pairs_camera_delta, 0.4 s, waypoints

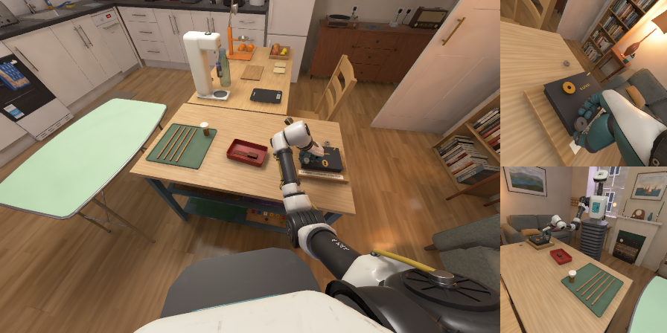R 258 -31 759, -1 61 79, 96 -23 19, 33, tips 14 23 124, 24 70 125, 6 71 125, -10 41 61, -22 41 55. Base. Head -9 50. Camera 1424, 1 -61 -80

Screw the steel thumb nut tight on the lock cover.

position x=+1 y=+0 z=+0 rotation rx=+0.5 ry=-34.7 rz=-46.0 thumb thumb_x=+1 thumb_y=+0 thumb_z=+0 index index_x=+0 index_y=+0 index_z=+0 middle middle_x=+1 middle_y=+0 middle_z=+0 ring ring_x=+0 ring_y=+0 ring_z=+3 little little_x=+1 little_y=-1 little_z=+5 | base forward=+0 left=+0 turn_left=+0.0
